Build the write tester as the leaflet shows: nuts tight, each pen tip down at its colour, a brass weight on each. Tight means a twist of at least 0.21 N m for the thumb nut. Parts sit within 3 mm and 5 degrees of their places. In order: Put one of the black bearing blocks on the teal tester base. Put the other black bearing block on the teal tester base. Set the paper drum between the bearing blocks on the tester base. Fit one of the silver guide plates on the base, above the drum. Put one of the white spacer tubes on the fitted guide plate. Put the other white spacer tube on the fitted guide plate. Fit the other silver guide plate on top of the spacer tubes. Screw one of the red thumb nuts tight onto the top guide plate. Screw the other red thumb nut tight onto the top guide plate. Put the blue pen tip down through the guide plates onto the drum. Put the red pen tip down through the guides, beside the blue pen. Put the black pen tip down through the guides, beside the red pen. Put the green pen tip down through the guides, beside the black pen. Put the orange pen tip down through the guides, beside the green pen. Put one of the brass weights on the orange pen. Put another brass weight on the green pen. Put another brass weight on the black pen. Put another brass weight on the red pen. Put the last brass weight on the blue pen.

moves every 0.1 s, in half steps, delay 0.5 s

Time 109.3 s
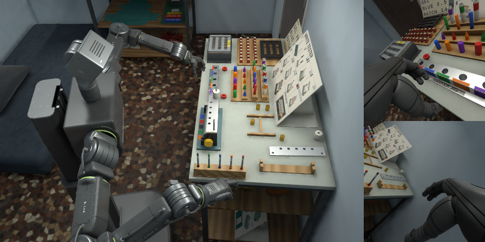C546 R506717385529594517581466547071t513497605i520581605m505581606r492534556l482533550e410710341 L500763595516598487438500422045t513489604i520432606m505432605r491466555l482468550e405701599

B489545416
B489546416
B489547415
B489547415
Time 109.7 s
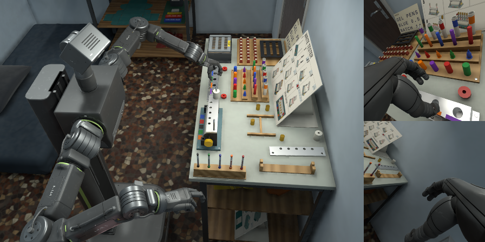C546 R480717378533594510590466528071t513497605i520581605m505581606r492534556l482533550e376710356 L520762584513598484422500438045t513489604i520432606m505432605r491466555l482468550e429701609

B489547415
B489546415
B489546416
B489545418
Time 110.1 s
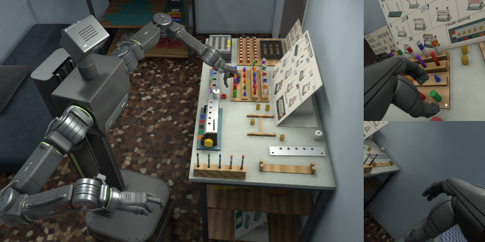C546 R449717377534594502594466505071t513497605i520581605m505581606r492534556l482533550e343710382 L539762567509598481409500459045t513489604i520432606m505432605r491466555l482468550e457701613

B490544419
B490542421
B490541424
B490540427
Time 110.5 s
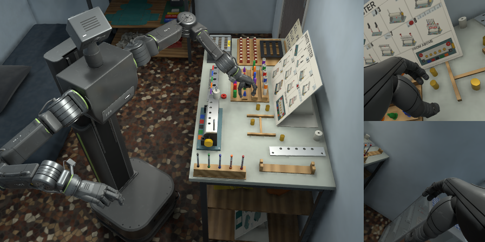C546 R418717385533594493592466480071t513497605i520581605m505581606r492534556l482533550e317710416 L554763545504598480401500484045t513489604i520432606m505432605r491466555l482468550e487701611

B490538431
B491536434
B492533438
B492531442
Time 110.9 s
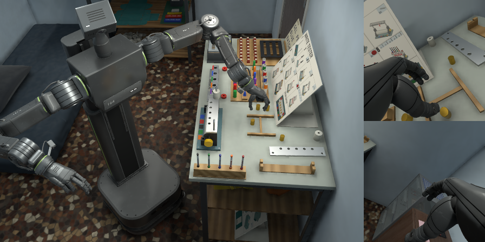C546 R391717399531594485584466458071t513497605i520581605m505581606r492534556l482533550e301710454 L563763521498598479400500509045t513489604i520432606m505432605r491466555l482468550e514701601

B492528448
B493526452
B494523457
B494520462
